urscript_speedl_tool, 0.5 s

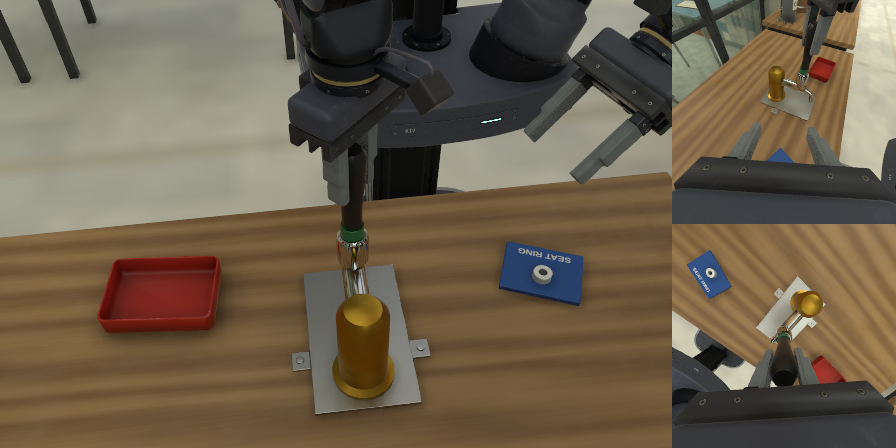R -1 428 459, 0 100 0, -62 0 -78, 30. L 218 437 508, -69 64 -33, -43 0 90, 66. Camera 658, -3 73 68, 100 4 0

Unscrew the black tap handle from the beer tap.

speedl(in_tool([-0.001, 0.001, 0.001, 0.00, 0.01, -2.07]), a=5) # right
rq_move(210) # right
speedl(in_tool([0.000, 0.000, 0.000, 0.00, 0.00, 0.00]), a=5) # left
rq_move(103) # left
